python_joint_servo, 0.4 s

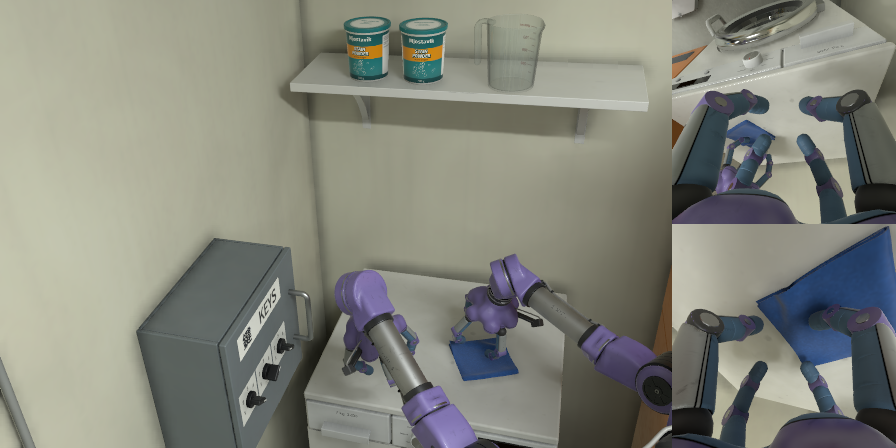R joints 46 -16 54 135 94 79, 814 -91 890, 39 -3 -92, 13 99 2, 78, tips 0 -49 179, 56 0 178, 0 48 179, -48 0 179. L joints 47 6 72 76 -139 -46, 741 231 999, 17 -29 -94, 28 93 -24, 60, tips 0 40 179, 40 0 179, 0 -40 179, -40 0 179. Camera -308 838 2087, 77 -37 -51, -46 -88 -6
right.servo_j([0.801, -0.282, 0.945, 2.350, 1.642, 1.376])
right.gripper.move(0.078)
right.move_thumb(0.000, -0.049, 0.179)
right.move_index(0.056, 0.000, 0.178)
right.move_middle(0.000, 0.048, 0.179)
right.move_ring(-0.048, 0.000, 0.179)
left.servo_j([0.812, 0.097, 1.264, 1.326, -2.428, -0.800])
left.gripper.move(0.060)
left.move_thumb(0.000, 0.040, 0.179)
left.move_index(0.040, 0.000, 0.179)
left.move_middle(0.000, -0.040, 0.179)
left.move_ring(-0.040, 0.000, 0.179)

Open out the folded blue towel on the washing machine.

right.servo_j([0.872, -0.219, 0.855, 2.516, 1.660, 1.164])
right.gripper.move(0.079)
right.move_thumb(0.000, -0.050, 0.179)
right.move_index(0.061, 0.000, 0.178)
right.move_middle(0.000, 0.050, 0.179)
right.move_ring(-0.050, 0.000, 0.179)
left.gripper.move(0.061)
